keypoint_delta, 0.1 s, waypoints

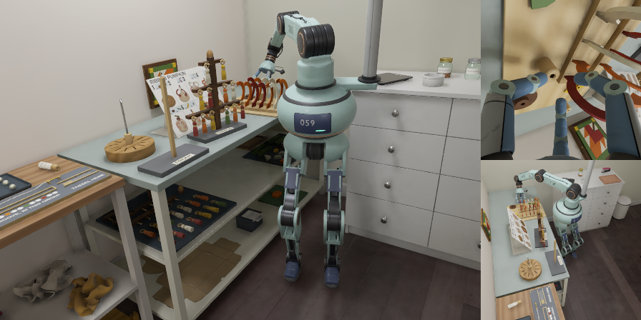R 89 436 2029, -37 84 -40, -57 -55 -61, 44, tips 0 -30 146, 26 15 146, -26 15 147. Base. Camera 1283, -3 40 92, 100 7 0

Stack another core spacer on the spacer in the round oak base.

R500504500497497497503503503t500500500i500500500m500500500 B500500500
